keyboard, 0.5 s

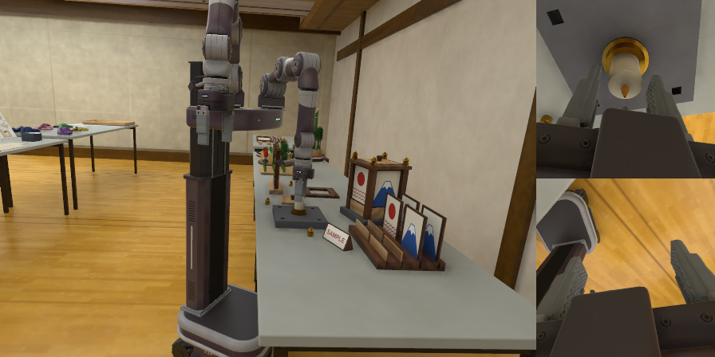R -133 94 869, 0 100 0, -45 0 -89, 94. L 145 345 1247, 0 100 -1, -34 0 -94, 52. Base. Camera 443, 1 22 98, 100 -5 0

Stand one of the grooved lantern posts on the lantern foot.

L> r59 w1
